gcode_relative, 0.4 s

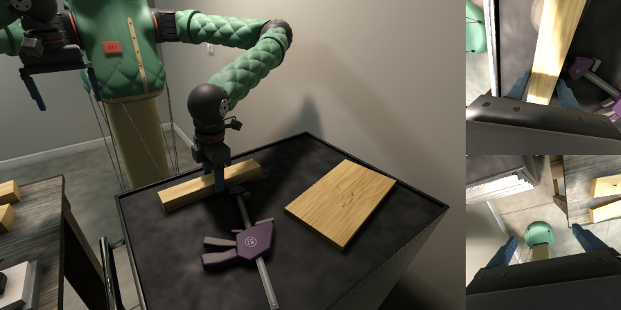R 605 -213 218, 0 0 -100, 0 -100 0, 110. L 858 45 27, 0 0 -100, 100 0 0, 55. Camera 1290 -151 412, -72 43 -54, 51 86 -1

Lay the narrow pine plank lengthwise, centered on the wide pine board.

T1 G91 G1 X0.4 Y-0.1 Z-0.2
T2 G91 G1 X-0.1 Y0.0 Z-0.8 A0.1 B0.1 C0.0 S34.6
